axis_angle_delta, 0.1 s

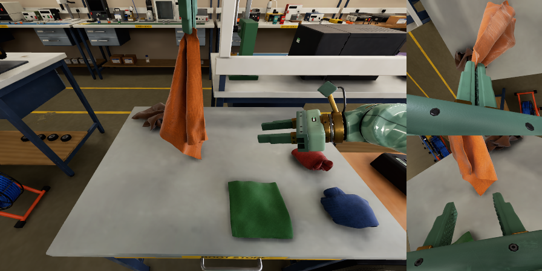R 501 -163 995, 36 83 -42, 90 -44 -9, 50. L 587 29 1217, 31 2 -95, -76 61 -24, 2. Base. Head 0 43. Camera 197 0 1269, 73 0 -68, 0 -100 0

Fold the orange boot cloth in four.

right position: -0.3 0.1 0.5; rotation: 0.26 -0.62 0.74 7.6
left position: -2.2 -0.5 1.4; rotation: -0.39 0.46 0.80 6.0; gripper: 0.0
base: 0.0 0.0 0.0
